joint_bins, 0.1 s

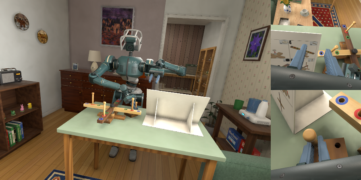R joints 67 11 -97 95 -141 41 39, 435 160 840, 34 64 -69, 88 -47 0, 11. L joints 84 81 -69 133 -112 62 43, 466 274 1092, 74 -19 -64, -25 -97 0, 42. Torso joints 386. Base. Camera 1491 283 1264, -96 -13 -24, -16 98 9

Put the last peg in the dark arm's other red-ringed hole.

131 129 130 131 131 131 128 0 128 128 128 128 128 128 128 96 128 128 128 128
